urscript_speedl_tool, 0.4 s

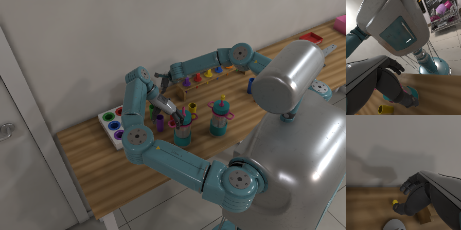R -54 970 1130, -33 95 -2, 3 3 100, 38, tips 15 21 124, 21 73 125, 4 73 125. L -29 850 780, 0 100 -1, -97 1 24, 80, tips 15 1 125, 21 -94 125, 4 -95 125. Base. Camera 1917, 0 72 70, 100 1 0

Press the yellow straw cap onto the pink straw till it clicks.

speedl(in_tool([-0.007, 0.014, 0.043, -0.05, -0.03, 0.03]), a=5) # right
rq_move(154) # right
set_thumb([0.000, 0.000, 0.000]) # right
set_index([0.000, 0.000, 0.000]) # right
set_middle([0.000, 0.000, 0.000]) # right
speedl(in_tool([0.000, 0.000, 0.000, 0.00, 0.00, 0.00]), a=5) # left
rq_move(41) # left
set_thumb([0.000, 0.000, 0.000]) # left
set_index([0.000, 0.000, 0.000]) # left
set_middle([0.000, 0.000, 0.000]) # left
set_base([0.000, 0.000, 0.000])
